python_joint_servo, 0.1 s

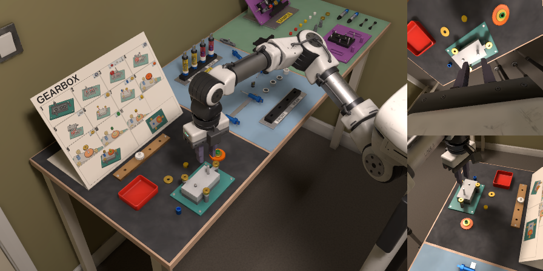R joints 11 111 -79 103 113 -95 102, 573 328 130, 0 0 -100, -11 -99 0, 28. Torso joints 513. Camera -7 815 952, 55 -45 -70, -64 -77 0
arm.servo_j([0.197, 1.941, -1.378, 1.805, 1.976, -1.660, 1.774])
arm.gripper.move(0.028)
torso.move(0.513)

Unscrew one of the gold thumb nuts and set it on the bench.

arm.servo_j([0.303, 1.916, -1.375, 1.895, 1.960, -1.637, 2.256])
